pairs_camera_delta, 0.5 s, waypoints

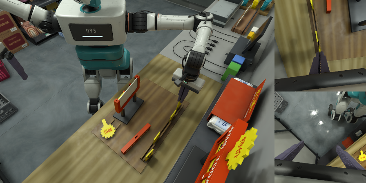R -560 -66 721, 0 60 80, 100 0 0, 128. L 218 38 825, 0 61 79, -79 -48 37, 3. Base. Camera 796, 0 -60 -80

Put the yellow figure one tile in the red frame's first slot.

R: position x=+0 y=+0 z=+0 | L: position x=-133 y=-110 z=-78 rotation rx=-0.1 ry=-2.6 rz=-2.0 grip=-3
